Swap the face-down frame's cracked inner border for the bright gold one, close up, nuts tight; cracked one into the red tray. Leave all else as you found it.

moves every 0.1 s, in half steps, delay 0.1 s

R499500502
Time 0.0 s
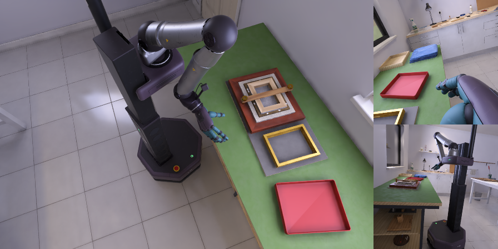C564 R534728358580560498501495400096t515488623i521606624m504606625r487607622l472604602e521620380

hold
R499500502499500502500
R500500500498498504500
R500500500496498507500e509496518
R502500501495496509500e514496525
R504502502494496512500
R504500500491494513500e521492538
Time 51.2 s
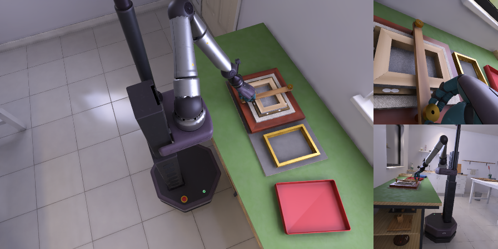C564 R571768420499600498599501487021t516528624i524566625m506563624r490541557l478541551e499641434

R501496503503386499500
R498498504504388500500m500495498r500502499
R498498504505388503500e633478401
R498498504504388502500
R497498501504386502500t502514496i499492498m500496499
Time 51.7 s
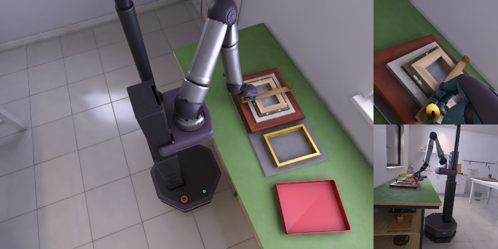C564 R571768420500600499576500565021t513528624i524565625m506564624r490543556l478542551e531632413

R497498501502384501500t503516496m500495499e577504432
R497498501502382501500t505518495i499492497m500494498
R496498500501378503500t505521494i499491497e549522478
R496498498501374503500
R497498496499372502500
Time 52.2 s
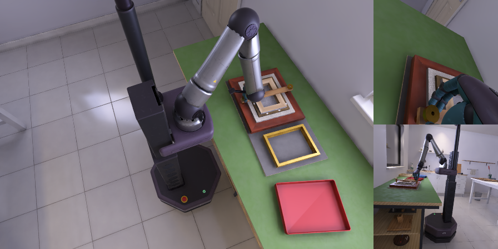C564 R571768421501600501497499600021t514527624i524565625m506563625r490543556l478542551e544635404

R497498496499372502500
R496498496497370501500
R496498496497370501500
R498498495497390501500
R498498495499430502500
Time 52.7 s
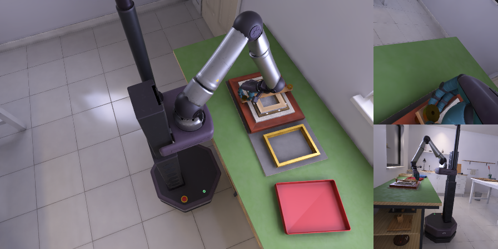C564 R571767421500600501417500556021t513528624i524565625m506564625r490543556l478542551e548642411

hold
Rt506520494
hold
hold
R498500495498502499500
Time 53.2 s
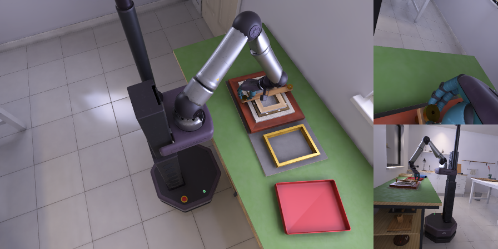C564 R571767421500600501410499544021t513528624i524565625m506564625r490543556l478542551e548644412

R498496495
R498492495
R498488495
R498486495
R498486495
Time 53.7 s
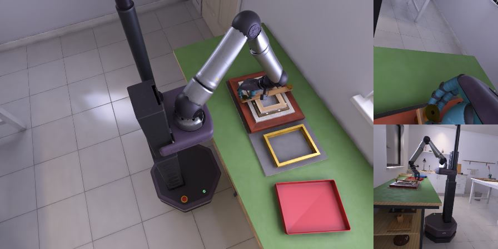C564 R571766421500600500410500544021t514528624i524566625m506564625r490543556l478542551e547643412

R498488495
Rt505519494i498489497
R501496498
hold
hold
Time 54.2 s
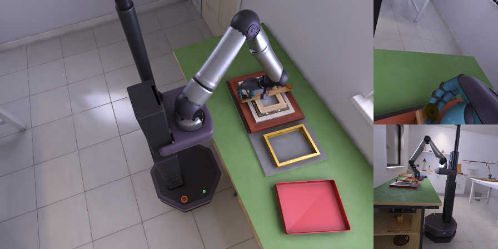C564 R570764420500600500411500545021t517529624i524567626m506563625r490543556l478542551e546642412

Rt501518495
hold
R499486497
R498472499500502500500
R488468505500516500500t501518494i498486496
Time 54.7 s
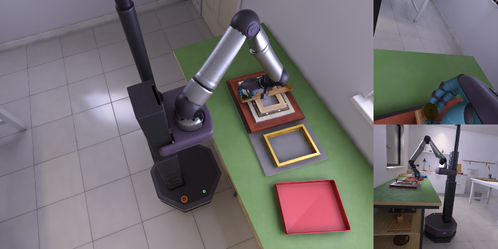C564 R570763420500600500411500545019t516530624i524567626m506561624r490543556l478542551e545640411

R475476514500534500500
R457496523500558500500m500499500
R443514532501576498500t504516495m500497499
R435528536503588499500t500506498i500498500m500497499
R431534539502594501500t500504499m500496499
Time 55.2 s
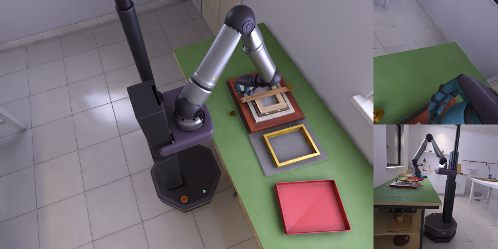C564 R562763426500600500437500578000t517545620i523556623m506557623r490543556l478542551e539634409

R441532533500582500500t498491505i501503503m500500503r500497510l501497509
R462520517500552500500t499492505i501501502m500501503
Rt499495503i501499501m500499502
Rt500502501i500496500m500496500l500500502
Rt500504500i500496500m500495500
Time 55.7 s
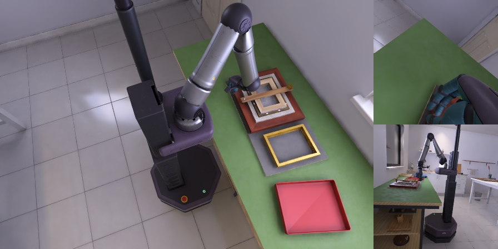C564 R554767431500600500470500595001t515539624i524556625m506555625r490540566l479539560e537633408

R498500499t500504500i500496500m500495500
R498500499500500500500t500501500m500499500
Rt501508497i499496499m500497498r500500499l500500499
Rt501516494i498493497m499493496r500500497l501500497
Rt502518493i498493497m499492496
